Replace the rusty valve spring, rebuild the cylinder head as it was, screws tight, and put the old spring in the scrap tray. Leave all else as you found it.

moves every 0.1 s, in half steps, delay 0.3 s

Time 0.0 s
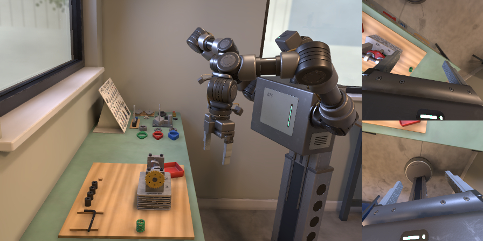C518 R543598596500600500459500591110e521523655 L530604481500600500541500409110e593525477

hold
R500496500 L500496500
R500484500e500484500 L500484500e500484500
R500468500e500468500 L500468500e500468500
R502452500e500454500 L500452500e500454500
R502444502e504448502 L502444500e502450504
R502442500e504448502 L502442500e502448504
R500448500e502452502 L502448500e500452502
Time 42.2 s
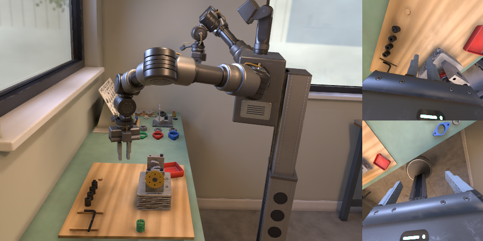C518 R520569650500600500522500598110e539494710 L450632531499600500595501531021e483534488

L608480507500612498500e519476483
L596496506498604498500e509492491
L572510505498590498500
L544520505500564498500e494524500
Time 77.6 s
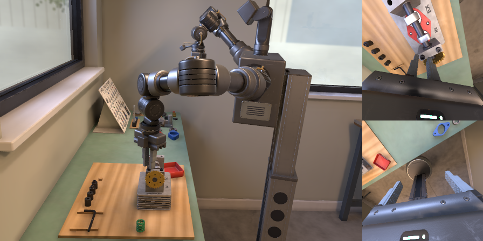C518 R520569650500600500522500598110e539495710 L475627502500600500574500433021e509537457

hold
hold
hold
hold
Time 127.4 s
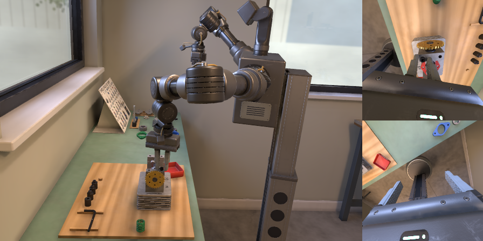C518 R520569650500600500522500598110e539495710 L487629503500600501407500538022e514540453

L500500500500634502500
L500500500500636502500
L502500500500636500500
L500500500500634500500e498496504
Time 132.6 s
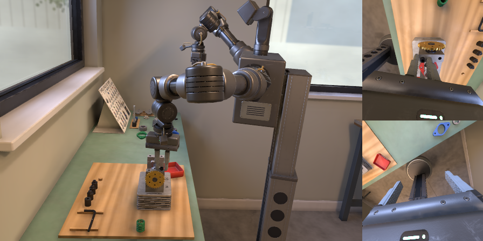C518 R520569650500600500522500598110e539495710 L487628503500600500404500528021e514540453

L502500500500634500500e500498500
L500500500500634500500
L500500502500634500500
L500500502500634500500e500498498
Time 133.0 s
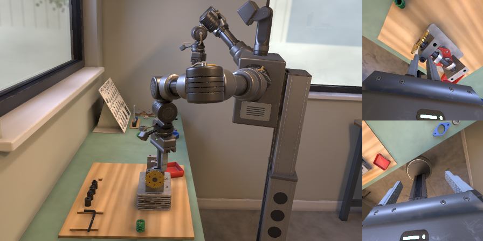C518 R520569650500600500522500598110e539495710 L486628503500600500462500592021e514541453

L500500500500634500500
L500498500500634500500
L502500500500634500500e500498500
L500500500500636502500
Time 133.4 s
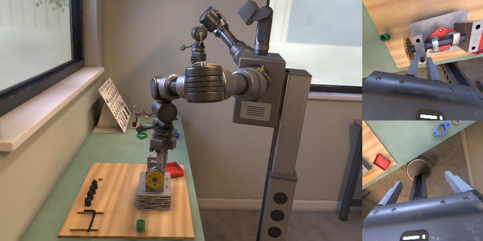C518 R520569650500600500522500598110e539495710 L487629503500600500549500587021e514540453

L500500500500636502500
L500500500500634500500e500498500
L500500500500618500479
L500498500500534500500
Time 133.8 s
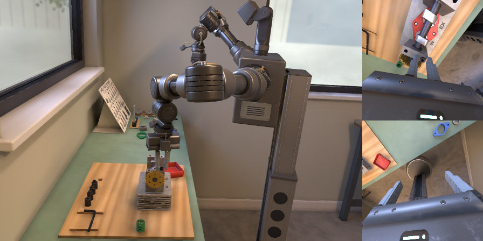C518 R520569650500600500522500598110e539495710 L486629503500600500599500516021e514540453

L502500500500442500500
L500500500500380500500e500498500
L500500500500366500500
L500498500500366498500
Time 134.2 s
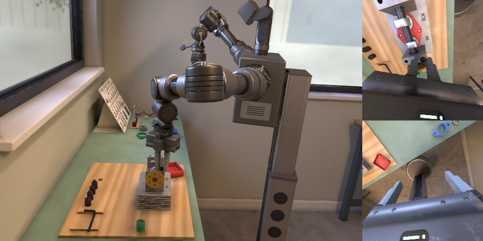C518 R520569650500600500522500598110e539495710 L487628503500600500594500466021e514540453

L500498500500366498500e500496498
L500498500500366500500
L500498500500366500500
L500498500500366500500
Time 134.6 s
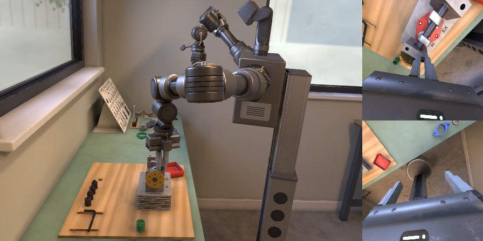C518 R520569650500600500522500598110e539495710 L486629503500600500586500551012e514540453

L500498500500364500500e500498500
L500498500500364500500
L502498500500366500500
L502498500500366500500e500498502
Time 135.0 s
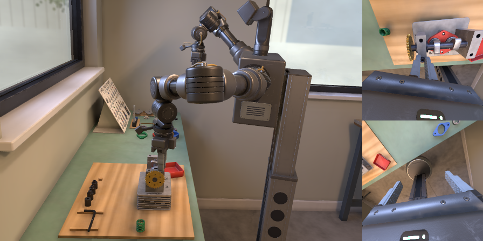C518 R520569650500600500522500598110e539495710 L486629503500600500514500599012e514541453

L502498500500366500500
L500498500500366498500
L500498500500366498500e498498502
L500498500500364500500
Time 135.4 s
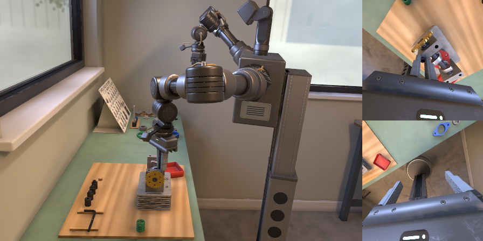C518 R520570650500600500522500598110e539495710 L486628503500600500431500573012e514540453

L500498500500364500500
L500498500500366500500e500500500
L500498500500366500500
L500498500500366500500
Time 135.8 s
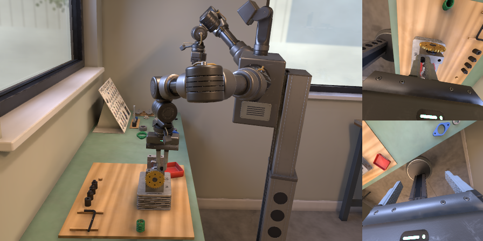C518 R520569650500600500522500598110e539495710 L486628503500600500400500491012e514540453

L500496500500366500500e502494498
L500494500500364500500
L500492500500374500500
L500492500500416500500
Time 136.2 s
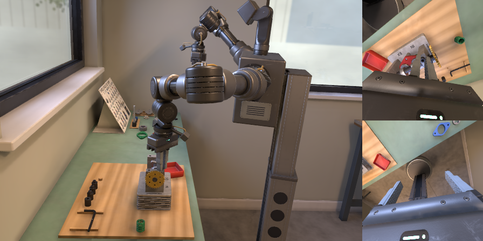C518 R520569650500600500522500598110e539495710 L487628503500600500444500417012e514541453

L500496500500462500500
hold
hold
hold
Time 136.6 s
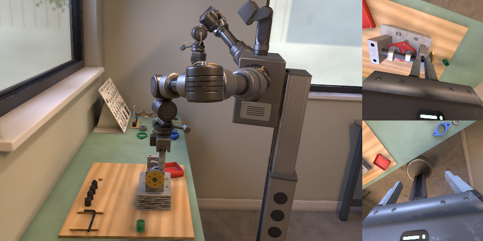C518 R520569650500600500522500598110e539495710 L486627503500600500511500401012e514540453

L502492500
L502484500
L502474500
L496466500500504500500
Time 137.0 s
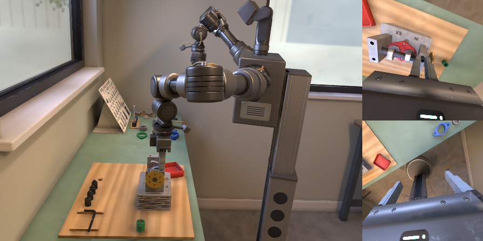C518 R520569650500600500522500598110e539495710 L486627503500600500512500401012e514540453

L478460501500522500500
L452462499500546500500e485472515
L416478497500564500500e466470530
L388502493500574500500e449476543
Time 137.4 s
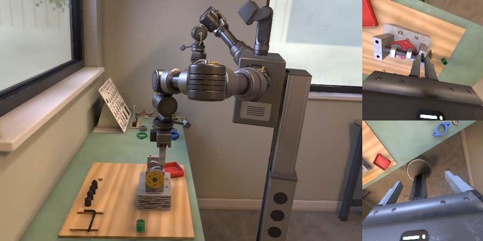C518 R520569650500600500522500598110e539495710 L486622503500600500510500401012e515539453

L378532492498576500500
L380552492498578502500
L382564492500578502500
L384566491500580502500
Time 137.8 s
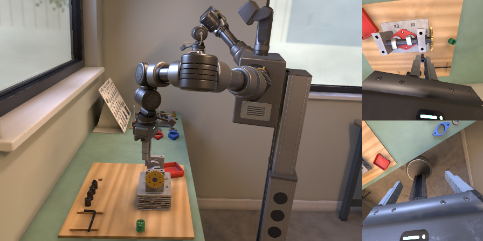C518 R520569650500600500522500598110e539495710 L470619502501600501468501405012e510534458

L384564493500580502500e431540570
L384564493500578504500e433554574
L386564495500576502500e432564586
L394564493500572502500e436564592
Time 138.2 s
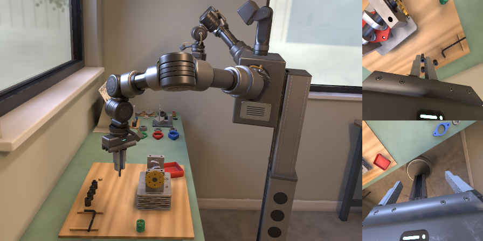C518 R520569650500600500522500598110e539495710 L447631500501600500425501434012e496536470

L420560497500562502500e452562585
L448552497498548502500e466552564
Re500500500 L476538498500528502500e484536535
L492524497500512502500
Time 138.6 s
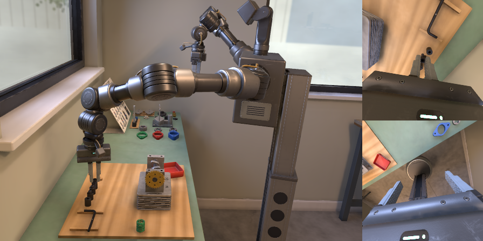C518 R520569650500600500522500598110e539495710 L426643499501600501402501478012e482547486

L500510500
hold
hold
hold
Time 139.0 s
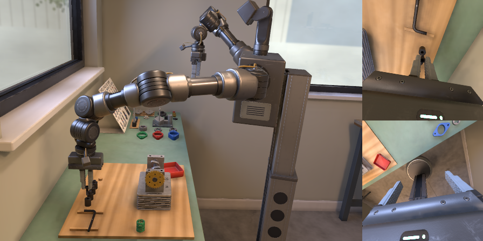C518 R520569650500600500522500598110e539494710 L421649499500600500400500495012e478554495

L500498500
hold
hold
hold
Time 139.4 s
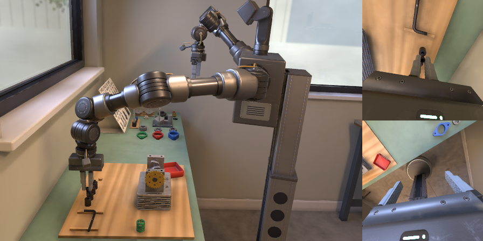C518 R520569650500600500522500598110e539495710 L421650499500600500400500495012e478555495

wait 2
L500502500
L502506500
L502510498
L500512500
L500514500
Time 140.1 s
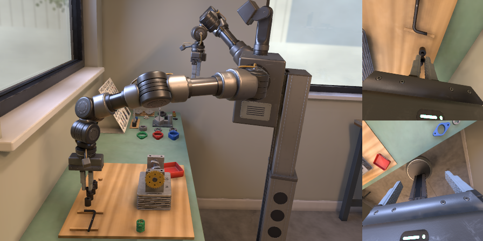C518 R520569650500600500522500598110e539495710 L421650499500600500400500495012e478555495

L500514500
L500512500
L500512500
L500512500
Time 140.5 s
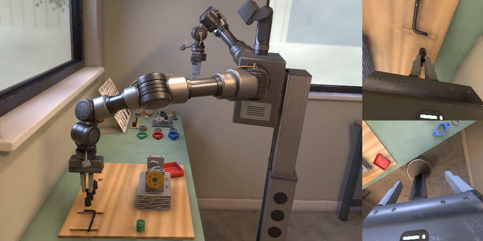C518 R520569650500600500522500598110e539495710 L421652499500600500400500495012e478557496

L500512500
L500512500
L500512500
L500512500
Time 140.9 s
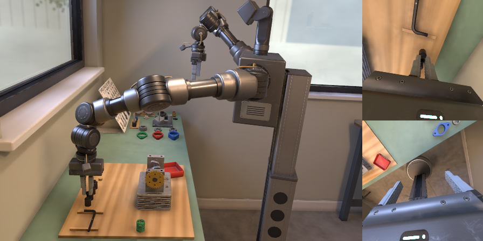C518 R520569650500600500522500598110e539495710 L421655499500600500400500495012e478559496

L500512500
L500512500
hold
hold
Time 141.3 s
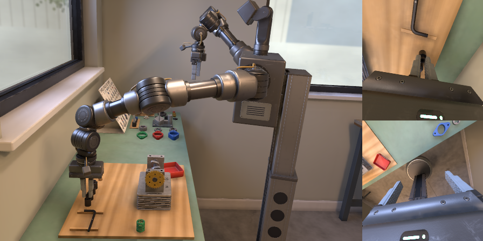C518 R520569650500600500522500598110e539495710 L421657499500600500400500495012e478560497

hold
L502500500500500500510
L502500500500500500509
hold
hold
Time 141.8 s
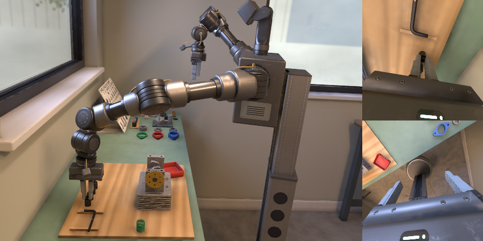C518 R520569650500600500522500598110e539495710 L421659499500600500400500495012e478562498

L500498500
L500488500
L502474502500500500510
L517456511
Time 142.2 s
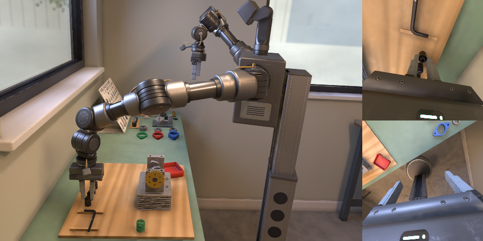C518 R520569650500600500522500598110e539495710 L421659499500600500400500495021e478562497

L539442523500500500525
L566432536
L587428550500500498524e539438428
L599428556
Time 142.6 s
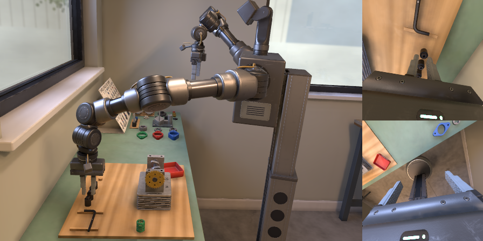C518 R520570650500600500522500598110e539495710 L423654500500600500400500495029e478558495

L600426561500500498515
L600428561
L600428561500500498508e526452474
L604440561e519450485
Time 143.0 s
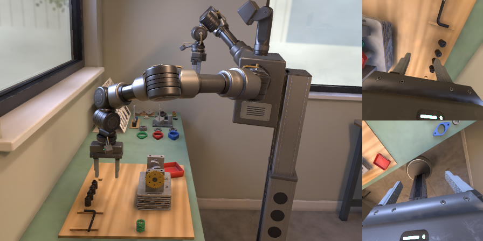C518 R520569650500600500522500598110e539495710 L439640509499600500400499495067e485547481

L610452563e510448503
L614470567e501464508
L610486565e493476516
L585504550
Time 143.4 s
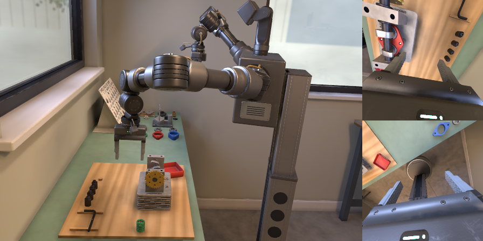C518 R520569650500600500522500598110e539495710 L458627521499600500400499495082e491538475

L558518534
L531522518
L514520507
L502512502
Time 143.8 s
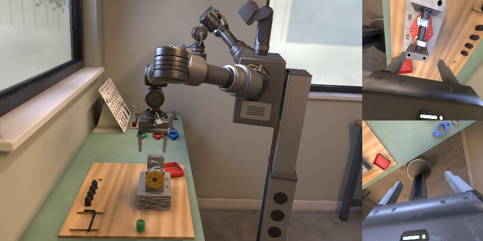C518 R520569650500600500522500598110e539495710 L477625532499600500400499495082e491533477

hold
hold
hold
hold
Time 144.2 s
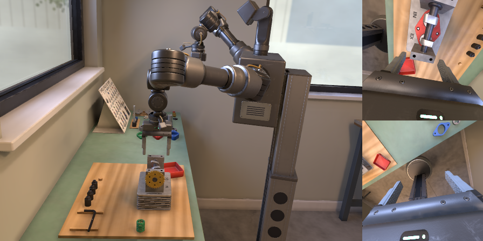C518 R520569650500600500522500598110e539495710 L479628534500600500400500495082e489535479

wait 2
L500506498
L500514500500502500500
L500520500
L500522500
L500520500
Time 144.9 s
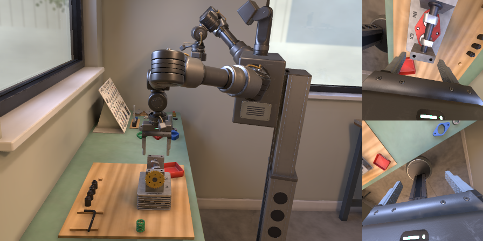C518 R520569650500600500522500598110e539495710 L479629534500600500400500495082e489535479

L500516500
L502510500
hold
L500502500
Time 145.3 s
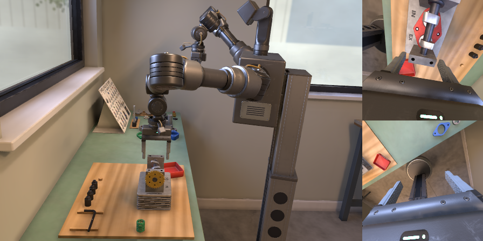C518 R520569650500600500522500598110e539495710 L479633534500600500400500496082e488538480

hold
L500500500500500500471
hold
hold
hold
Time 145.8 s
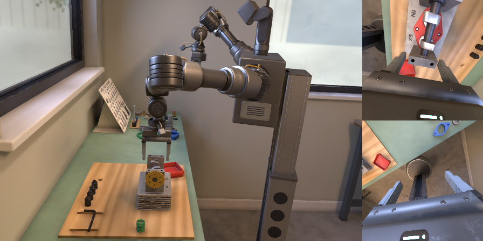C518 R520569650500600500522500598110e539495710 L479634534500600500400500496082e488539480

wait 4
L500494500
L500488500
L500482500
L498476502
